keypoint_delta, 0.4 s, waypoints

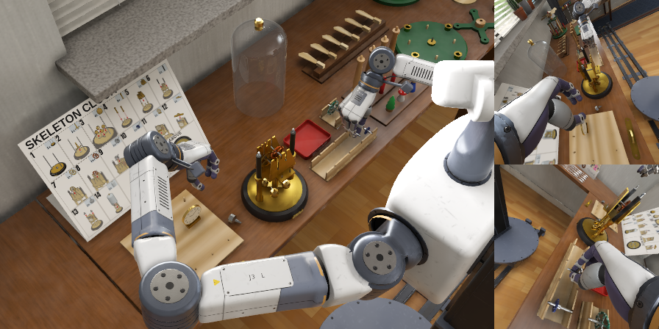R 290 1231 1003, 6 100 -6, -72 0 -69, 0, tips 15 39 124, 16 55 125, 7 45 63, -10 42 56, -22 42 51. L -119 1038 711, 15 98 -9, -50 0 -86, 25, tips 15 -27 124, 24 -67 125, 7 -67 125, -10 -41 66, -22 -39 59. Base. Camera 1322, -2 81 59, 100 2 0

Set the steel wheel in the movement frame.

R429384434500501509493501504t501506498i501494498m500500500r500500500l500500500 L500500500497500496501500504t500500500i500499500m500499500r500500500l500500500
